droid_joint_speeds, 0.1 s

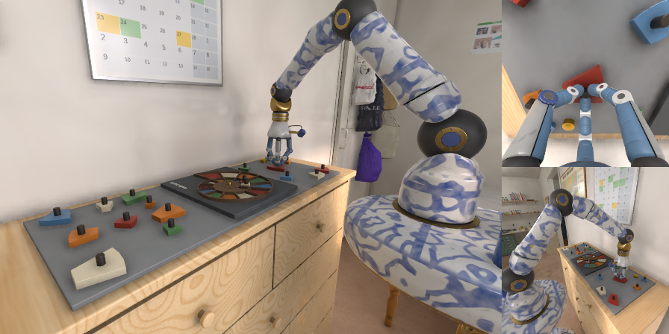R joints -6 36 -23 93 16 54 -83, 547 -93 38, 0 0 -100, 49 87 0, 9, tips 0 -11 147, 11 6 147, -12 7 146. Torso joints 536. Base. Camera 26 662 266, 63 -73 -27, -75 -66 2

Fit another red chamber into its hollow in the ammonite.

[-0.01, -0.06, -0.01, -0.03, -0.03, 0.08, 0.02, 1.00, 0.000, 0.018, -0.007, -0.021, -0.010, -0.016, 0.021, -0.010, -0.006, 0.000, 0.000, 0.000, 0.00]
